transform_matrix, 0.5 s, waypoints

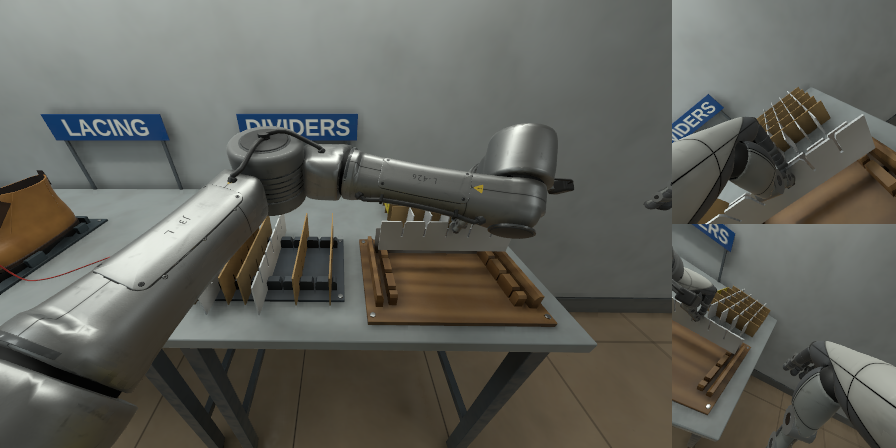R 504 -450 250, 0 0 -100, 100 0 0, 104, tips 9 -10 133, 25 112 135, 7 113 135, -11 113 131. L 631 -182 135, 10 2 -99, -99 -13 -11, 0, tips 17 -44 133, 18 -56 136, 7 -49 68, -11 -47 60. Base. Head 9 33. Camera 143 10 438, 82 13 -55, 15 -99 0
right matrix: 0.000 1.000 -0.003 0.504 1.000 0.000 0.000 -0.450 0.000 -0.003 -1.000 0.250; gripper: 0.104; thumb: 0.009 -0.010 0.133; index: 0.025 0.112 0.135; middle: 0.007 0.113 0.135; ring: -0.011 0.113 0.131
left matrix: 0.136 -0.985 0.105 0.631 -0.991 -0.134 0.019 -0.182 -0.005 -0.106 -0.994 0.135; gripper: 0.000; thumb: 0.017 -0.044 0.133; index: 0.018 -0.056 0.136; middle: 0.007 -0.049 0.068; ring: -0.011 -0.047 0.060
base: 0.000 0.000 0.000
head: 0.153 0.580

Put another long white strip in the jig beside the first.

right matrix: 0.000 1.000 -0.002 0.503 1.000 0.000 0.001 -0.449 0.001 -0.002 -1.000 0.251
left matrix: 0.141 -0.984 0.105 0.630 -0.990 -0.140 0.018 -0.181 -0.003 -0.107 -0.994 0.126; thumb: 0.022 -0.083 0.110; index: 0.028 -0.013 0.107; middle: 0.007 -0.049 0.067
base: 0.000 0.000 -0.001
